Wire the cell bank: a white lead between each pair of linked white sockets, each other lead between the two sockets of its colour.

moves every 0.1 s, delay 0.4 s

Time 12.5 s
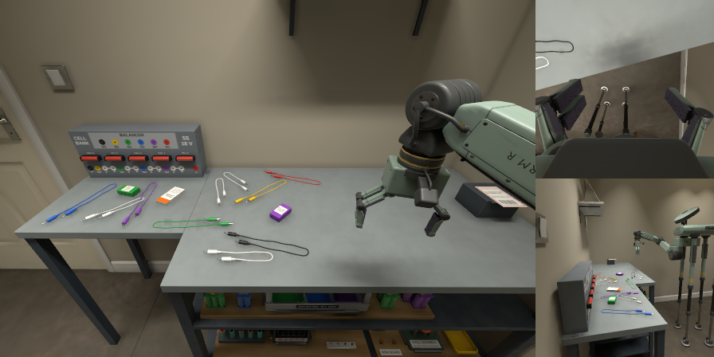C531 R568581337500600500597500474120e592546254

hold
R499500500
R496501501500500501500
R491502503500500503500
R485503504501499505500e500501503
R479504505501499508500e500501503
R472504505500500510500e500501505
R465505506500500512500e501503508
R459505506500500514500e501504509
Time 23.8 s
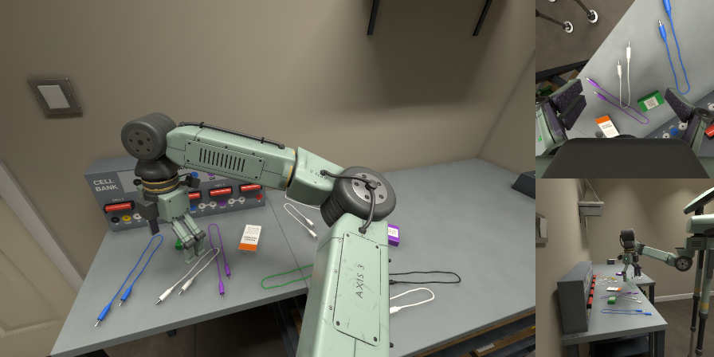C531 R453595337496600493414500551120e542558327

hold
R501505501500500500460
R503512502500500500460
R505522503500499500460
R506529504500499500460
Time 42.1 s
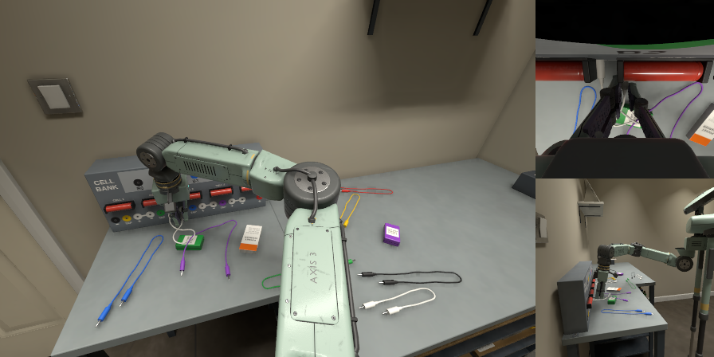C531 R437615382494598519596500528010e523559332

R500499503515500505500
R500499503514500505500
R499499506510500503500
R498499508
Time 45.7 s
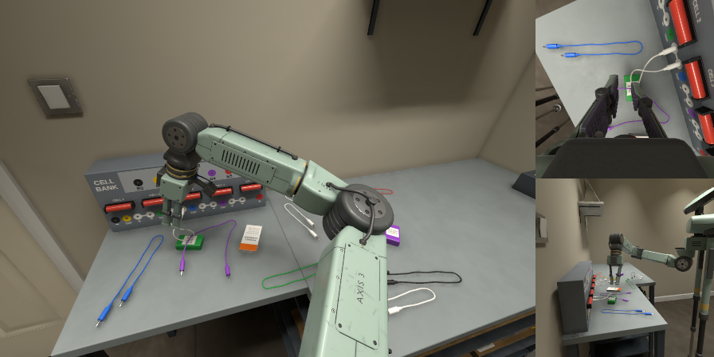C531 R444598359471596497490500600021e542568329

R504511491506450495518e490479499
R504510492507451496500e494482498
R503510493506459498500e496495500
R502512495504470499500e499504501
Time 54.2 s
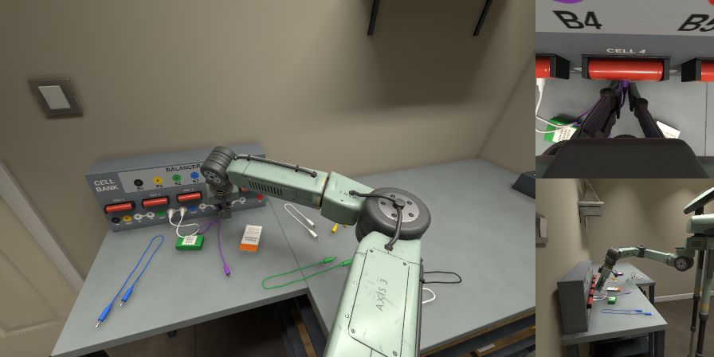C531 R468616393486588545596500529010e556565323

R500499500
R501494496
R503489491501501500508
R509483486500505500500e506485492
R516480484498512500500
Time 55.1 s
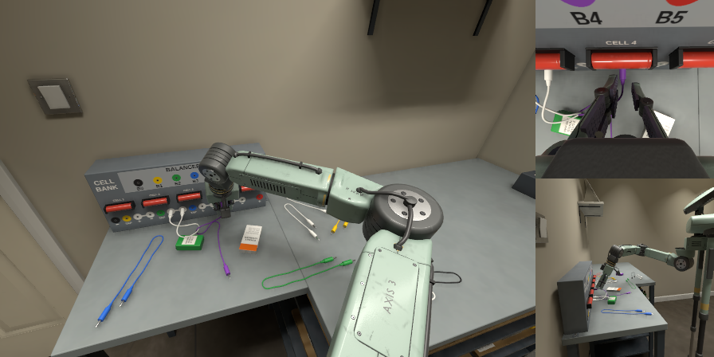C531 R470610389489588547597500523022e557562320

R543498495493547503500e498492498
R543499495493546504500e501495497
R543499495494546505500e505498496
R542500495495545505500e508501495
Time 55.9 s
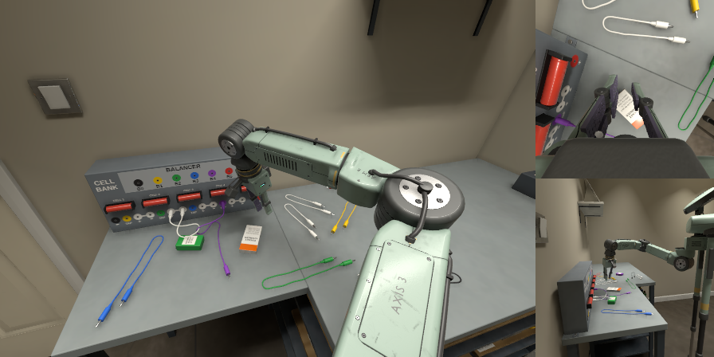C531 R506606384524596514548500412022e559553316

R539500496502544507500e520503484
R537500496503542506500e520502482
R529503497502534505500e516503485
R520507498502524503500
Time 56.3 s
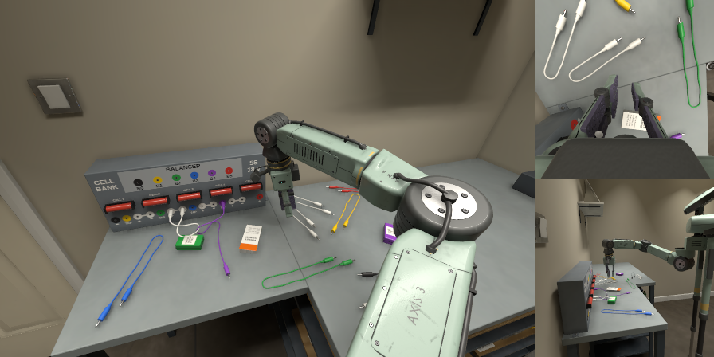C531 R521606382519598499491500400022e564554312

R511511499501513501500
R504512500
R501508500500501500500
R500503500
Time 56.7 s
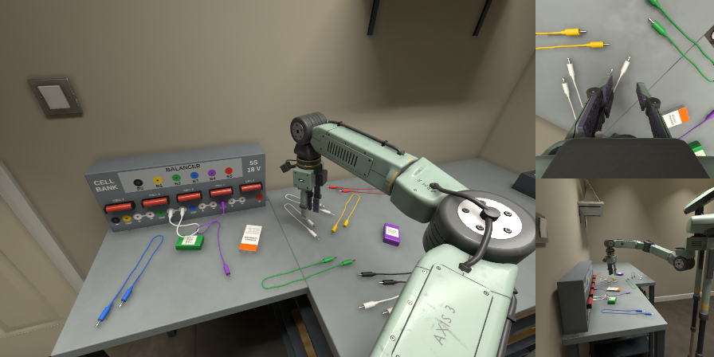C531 R535607381508600494439500420038e572555306

hold
hold
R499507499500501500488
R499515498500504500500
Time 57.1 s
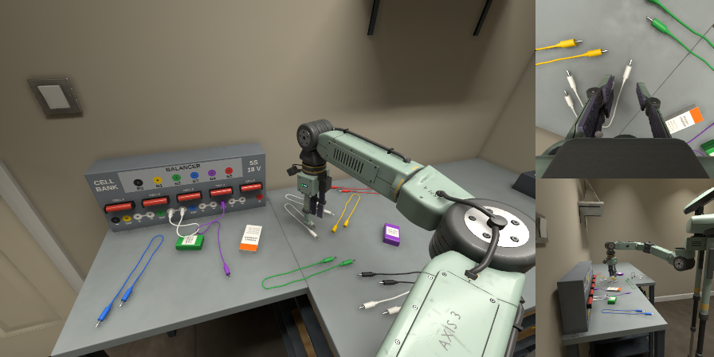C531 R537611380507600494433500425038e575557304

R500523498500506500500
R500526498500505500500e504509499
R500523499500503500500
R499517499
R500509500
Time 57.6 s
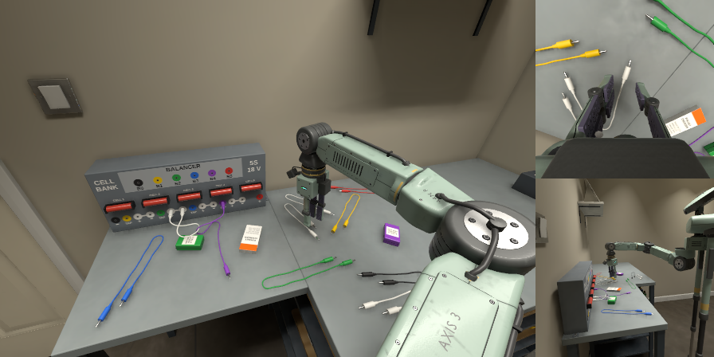C531 R537614380507600494432500427032e575559304

R500503500
hold
R500500500500500500474
hold
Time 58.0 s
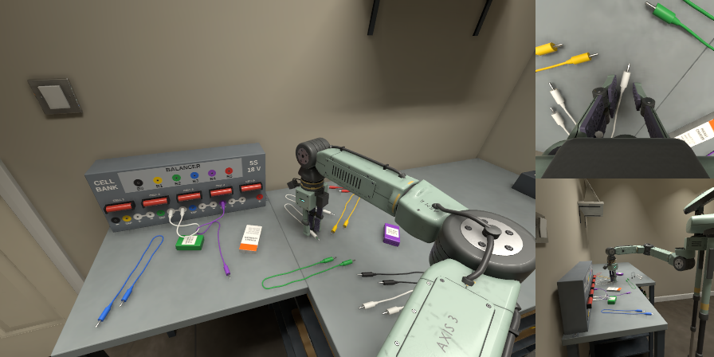C531 R537623379506600493428500431026e576563304

hold
hold
hold
hold
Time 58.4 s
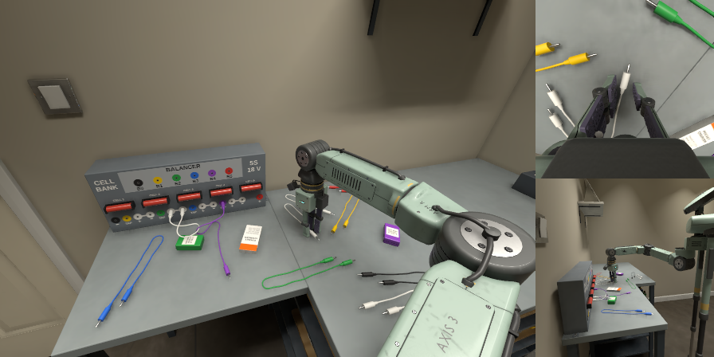C531 R537624379506600494428500431026e577563304

hold
hold
hold
hold
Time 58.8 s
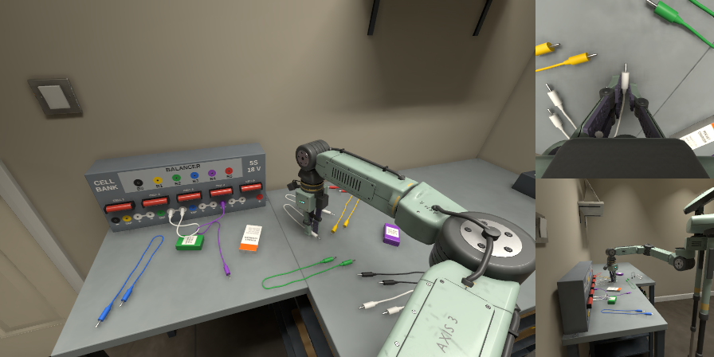C531 R537624379506600493428500431011e577563304

R500494500
R500486500500499500500
R499476501500494500500
R497470502500486499500
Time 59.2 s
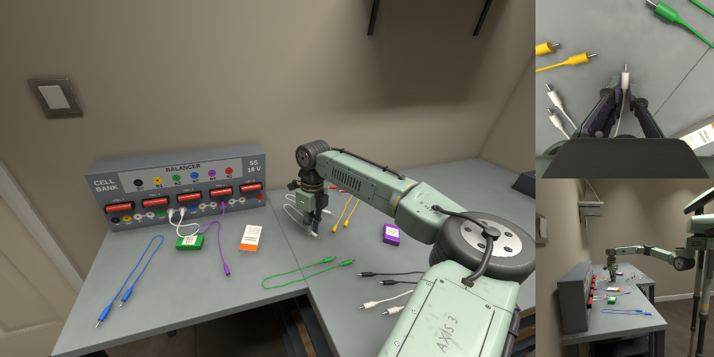C531 R537624379506600493428500431010e577563304

R494474504499473499500e492488504
R493484506499460498500e492492506
R491489507499453498500e493496506
R487490507499450498500e495499505
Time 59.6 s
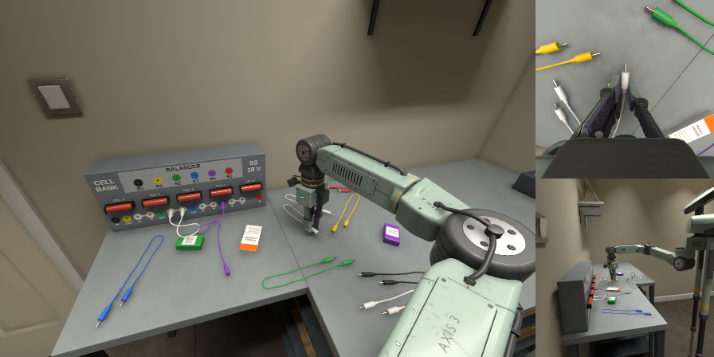C531 R537619380506600494430500428010e576561304

R482492506500449497500e496500504
R478495504501449497500e497501504
R474498503501450498500e498503503
R471500502501450498500e498505504
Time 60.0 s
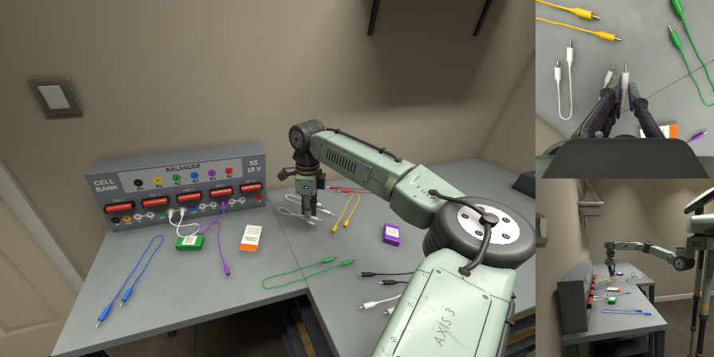C531 R534610382511599498476500403010e573557306

R470501502501450499500e498506504
R471500502501451499500e499508504
R470500501502450499500e499508504
R469500501502451499500e499511505
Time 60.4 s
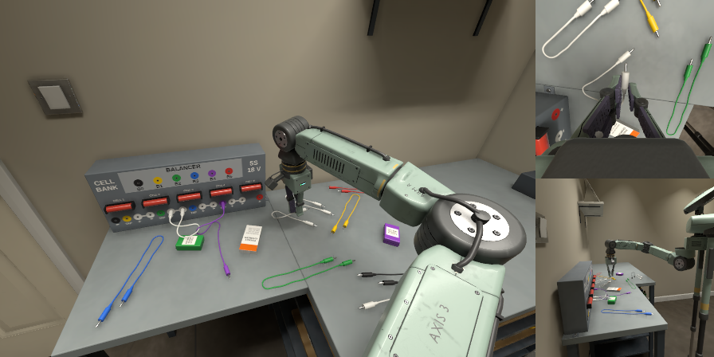C531 R523608384513599509557500418010e571558308

R467501501502454500500e497513507
R464503500502459501500e493511510
R460508499501473500500e487508514
R459511499501489500500e482506517
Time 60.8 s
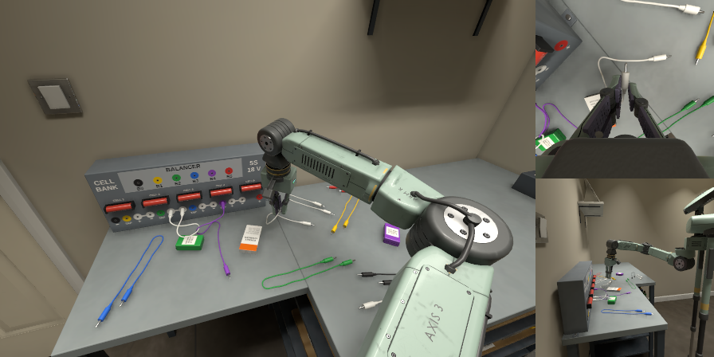C531 R512608384506598517595500468010e571561310

R468512504500497500500e481503516
R480511509
R490508512
R495507511
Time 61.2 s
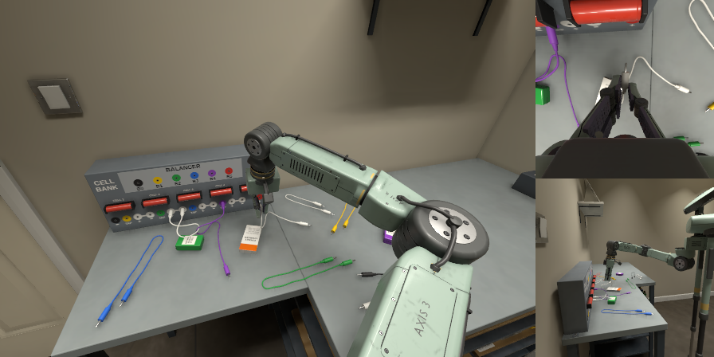C531 R496609384495598520597500524010e567565314

R498504507
hold
hold
hold
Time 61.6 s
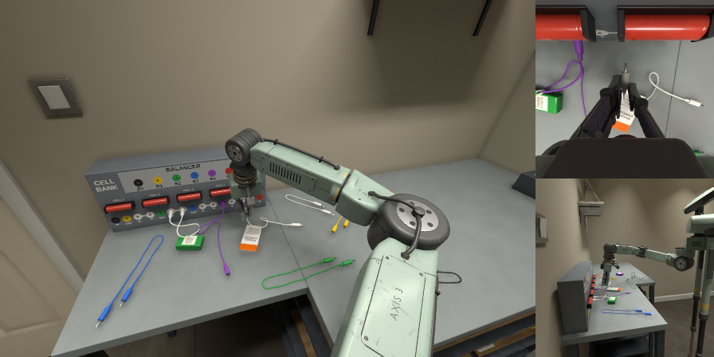C531 R486614388495598520596500527010e559567320

R498500509500498500500
R496500518500496500500
R495500520
R497500516501499500500
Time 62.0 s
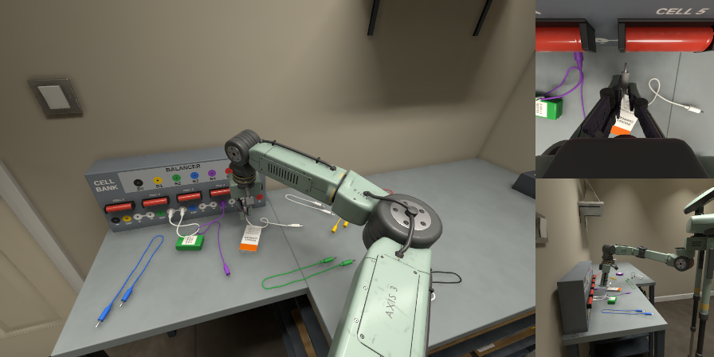C531 R486615389495598520596500527010e559567321

R498498510505500501500
R499497504508500502500
R499497503512500504500
R499498503515500505500e522503486
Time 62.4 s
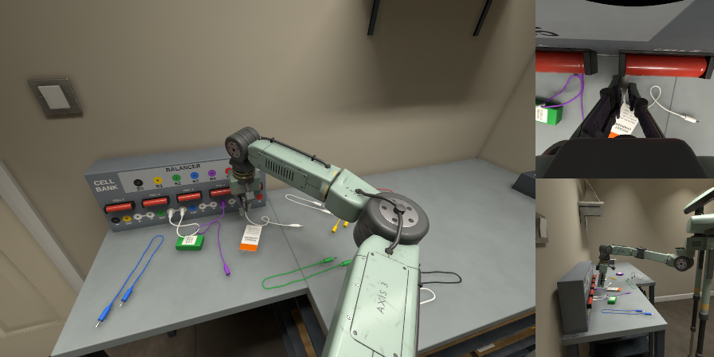C531 R484615395494598519595500530010e554568324

R499499503516500505500
R499499503514500505500
R498499505509500504500
R497499509505500502500
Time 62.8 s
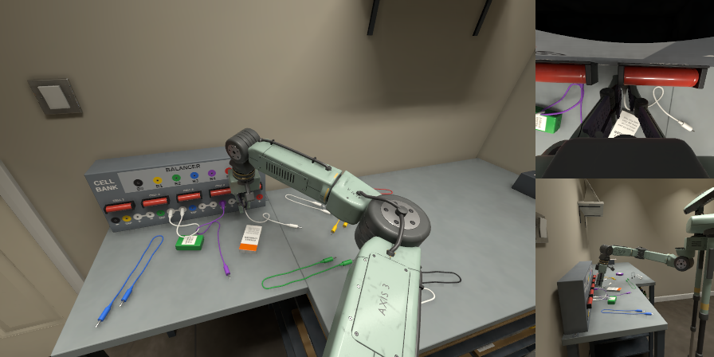C531 R484615397492596528595499530010e558570322

R496499510
R496499510
R497499510
R498500507
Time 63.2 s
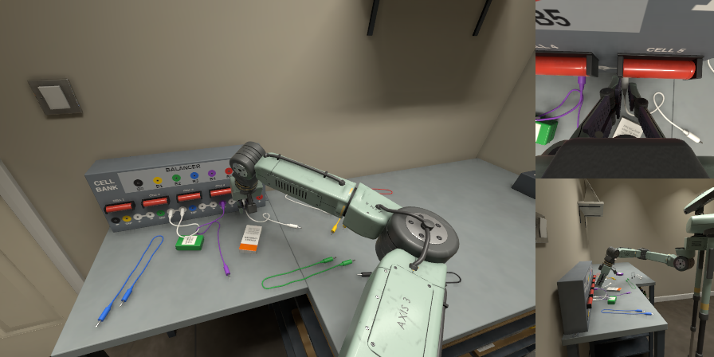C531 R484615398486589544595500530010e565572317

R499500504
R499499501
R499499500
R499499500
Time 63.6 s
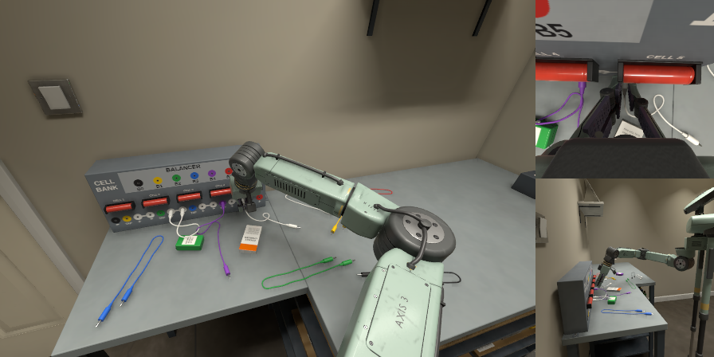C531 R484615399486588545595500530010e564572318

hold
hold
R499499500501499500510
hold
